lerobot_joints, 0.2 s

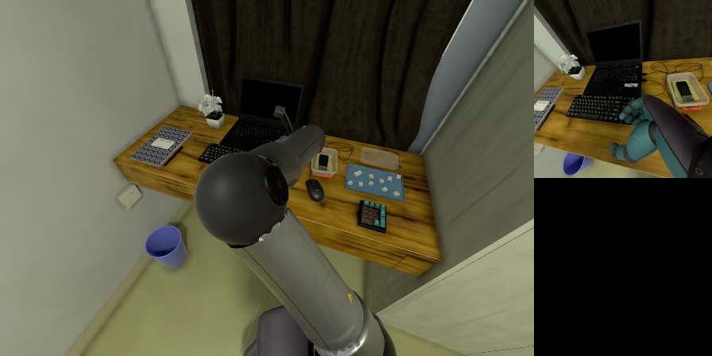R joints -60 37 -70 105 89 47 -9, 589 168 196, 11 72 -69, 88 -39 -27, 47, tips 15 16 124, 21 77 125, 4 78 125, -12 78 122, -27 81 110. Torso joints 559. Base. Camera 21 156 694, 68 1 -74, 1 -100 0
{"j1.pos": -59.8, "j2.pos": 37.3, "j3.pos": -70.2, "j4.pos": 105.5, "j5.pos": 88.6, "j6.pos": 47.2, "j7.pos": -8.7, "grip.pos": 49, "thumb_x.pos": 15.1, "thumb_y.pos": 15.6, "thumb_z.pos": 124.3, "index_x.pos": 20.9, "index_y.pos": 77.4, "index_z.pos": 125.5, "middle_x.pos": 4.1, "middle_y.pos": 77.8, "middle_z.pos": 125.4, "ring_x.pos": -12.4, "ring_y.pos": 78.4, "ring_z.pos": 121.7, "little_x.pos": -27.5, "little_y.pos": 80.9, "little_z.pos": 109.6, "t1.pos": 559.5, "forward.pos": 0.0, "left.pos": 0.0, "turn_left.pos": 0.0}

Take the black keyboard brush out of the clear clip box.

{"j1.pos": -39.1, "j2.pos": 44.9, "j3.pos": -63.1, "j4.pos": 88.2, "j5.pos": 80.7, "j6.pos": 66.6, "j7.pos": -24.6, "grip.pos": 49, "thumb_x.pos": 14.4, "thumb_y.pos": 16.1, "thumb_z.pos": 124.3, "index_x.pos": 21.0, "index_y.pos": 77.3, "index_z.pos": 125.6, "middle_x.pos": 4.0, "middle_y.pos": 77.5, "middle_z.pos": 125.4, "ring_x.pos": -12.5, "ring_y.pos": 78.7, "ring_z.pos": 121.7, "little_x.pos": -27.3, "little_y.pos": 81.6, "little_z.pos": 109.5, "t1.pos": 559.4, "forward.pos": 0.0, "left.pos": 0.0, "turn_left.pos": 0.0}
